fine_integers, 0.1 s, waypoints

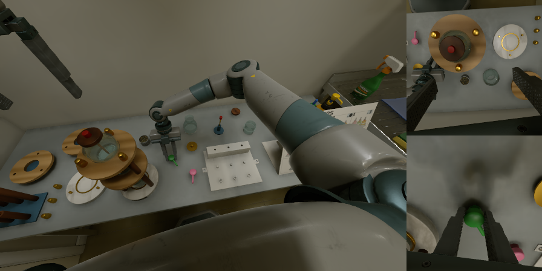R 479 54 824, -34 3 -94, -11 -99 0, 32. L 455 260 1280, 0 0 -100, 0 100 0, 128. Base. Head -15 55. Camera 126 -16 1488, 55 -15 -82, -26 -97 0
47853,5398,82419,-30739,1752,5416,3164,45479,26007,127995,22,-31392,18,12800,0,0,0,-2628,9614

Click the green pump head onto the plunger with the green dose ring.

48544,189,87129,-30729,1720,5379,2263,45467,25938,128023,22,-31405,2,12800,-5,-20,1,-2782,9573
